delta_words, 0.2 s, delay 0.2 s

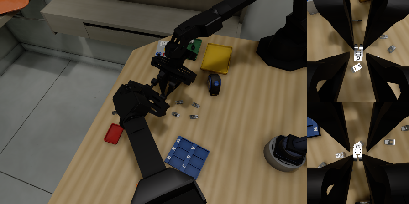R 2 560 397, -25 92 -30, -78 -1 63, 15. L -19 562 374, 42 78 46, 75 -1 -66, 28. Camera 645, -6 84 54, 100 7 0

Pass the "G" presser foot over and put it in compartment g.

R close 10 L right 1 near 2 tipnear 1 close 6
